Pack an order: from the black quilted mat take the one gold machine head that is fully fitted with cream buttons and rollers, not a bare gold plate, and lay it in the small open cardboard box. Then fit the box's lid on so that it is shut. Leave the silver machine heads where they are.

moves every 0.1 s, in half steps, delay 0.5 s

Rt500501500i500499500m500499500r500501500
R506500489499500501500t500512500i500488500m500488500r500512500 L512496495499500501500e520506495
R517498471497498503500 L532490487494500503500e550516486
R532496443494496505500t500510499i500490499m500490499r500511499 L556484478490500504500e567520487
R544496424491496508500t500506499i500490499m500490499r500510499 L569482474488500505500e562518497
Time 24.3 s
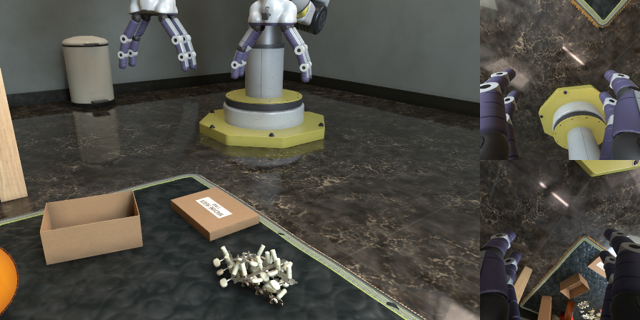C521 R432536585500600500595500469202t529383735i529616735m471616735r471384735e331438643 L528543573500600500405500531202t529617735i529383734m471383734r471617734e573500673

R551496411490496510500t500505500i500489500m500489500r500511500 L578478469488500505500e557516502
R554496406490494512500t500506500i500488500m500488500r500512500 L580478466487500504500
R555496403488494511500t500508500i500488500m500488500r500512500 L579478468487500504500
R556496404487494512500t500508500i500488500m500488500r500512500 L579478468486500505500
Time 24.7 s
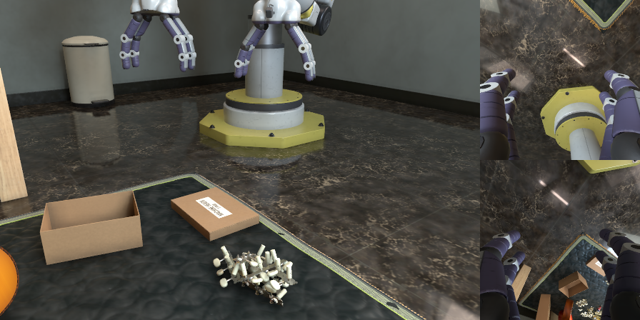C521 R435536579499600498596501471182t529396735i529603735m471603735r471397735e335444640 L534541570499600496405501531202t529617735i529383735m471383735r471617734e581503672

R556496402485494511500t500508500i500488500m500488500r500512500 L580476469486498505500
R556496404485494511500t500509500i500488500m500488500r500512500 L580478469486498502500e555510506
R555494403485494511500t500509500i500488500m500488500r500512500 L579476468486500502500
R554494406487496509500t500510500i500488500m500488500r500512500 L579480468486500502500
